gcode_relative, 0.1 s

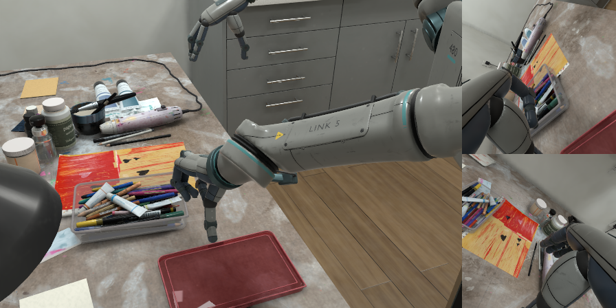R 575 -166 246, 0 0 -100, 98 22 0, 93, tips 15 -10 122, 21 103 119, 4 105 123, -13 105 119, -28 101 98. L 592 178 94, 37 3 -93, -42 90 -13, 93, tips 15 37 105, 19 -30 82, 4 -132 103, -9 -26 68, -17 -29 79. Camera 493 765 570, 5 -85 -53, -100 -6 0

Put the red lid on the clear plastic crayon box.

T2 G91 G1 X-13.5 Y14.8 Z-9.6 A3.5 B2.0 C-1.2 S93.1
T2 M100 (index) 0.0 -0.1 -2.0
T2 M100 (little) -0.1 -0.2 -1.4
